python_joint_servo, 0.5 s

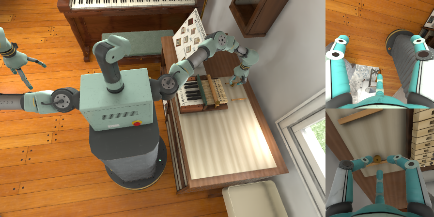R joints 103 49 120 61 40 72 17, 242 -761 77, 0 0 -100, 72 69 0, 39, tips 0 -28 147, 24 14 146, -24 14 146. L joints 129 89 -100 123 -135 151 -76, 289 453 300, 0 0 -100, 64 -77 0, 142, tips 0 82 147, 71 -41 147, -71 -41 147. Torso joints 335. Base. Camera -415 -82 1082, 46 -13 -88, -18 -98 5
right.servo_j([1.806, 0.860, 2.095, 1.063, 0.689, 1.254, 0.294])
right.gripper.move(0.039)
right.move_thumb(0.000, -0.028, 0.147)
right.move_index(0.024, 0.014, 0.146)
right.move_middle(-0.024, 0.014, 0.146)
left.servo_j([2.247, 1.561, -1.737, 2.141, -2.363, 2.636, -1.320])
left.gripper.move(0.142)
left.move_thumb(0.000, 0.082, 0.147)
left.move_index(0.071, -0.041, 0.147)
left.move_middle(-0.071, -0.041, 0.147)
torso.move(0.335)
base.move(0.000, 0.000, 0.000)

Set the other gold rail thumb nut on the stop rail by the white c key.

right.servo_j([1.760, 0.908, 2.170, 0.928, 0.622, 1.265, 0.136])
right.move_thumb(0.000, -0.027, 0.146)
right.move_middle(-0.024, 0.013, 0.146)
